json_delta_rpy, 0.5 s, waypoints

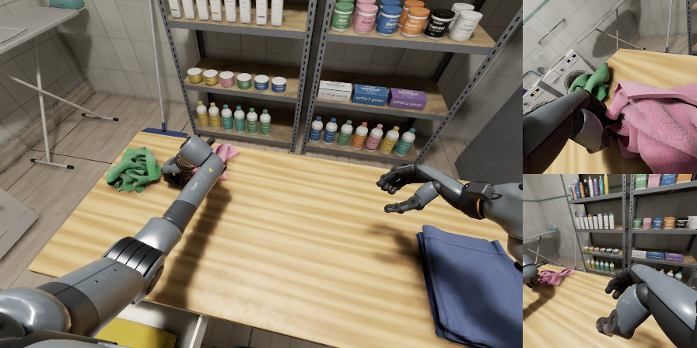R 473 -220 1053, 0 65 -76, 100 1 0, 45, tips 16 16 123, 26 77 125, 6 78 124, -15 78 121. L 626 359 817, 0 0 -100, -21 -98 0, 0, tips 17 -43 120, 25 -59 124, 6 -56 123, -13 -54 121. Base. Head 8 50. Camera 126 11 1497, 64 9 -77, 14 -99 0

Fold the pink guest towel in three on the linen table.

{"right": {"rotation": {"roll": -0.4, "pitch": -0.1, "yaw": 0.0}, "thumb": {"thumb_x": 0.1, "thumb_y": 0.6, "thumb_z": 0.0}, "index": {"index_x": -0.2, "index_y": -1.1, "index_z": 0.0}, "middle": {"middle_x": 0.0, "middle_y": 0.1, "middle_z": 0.0}, "ring": {"ring_x": 0.1, "ring_y": -0.1, "ring_z": 0.0}}, "left": {"position": {"x": -1.8, "y": -0.9, "z": 10.4}, "thumb": {"thumb_x": 3.8, "thumb_y": -21.2, "thumb_z": -9.7}, "index": {"index_x": -1.0, "index_y": 18.0, "index_z": -6.5}, "middle": {"middle_x": 0.0, "middle_y": 6.3, "middle_z": -1.7}, "ring": {"ring_x": 0.1, "ring_y": 2.4, "ring_z": 0.0}}, "base": {"forward": 0.2, "left": 0.0, "turn_left": 0.0}, "head": {"pan": -0.1, "tilt": 0.3}}
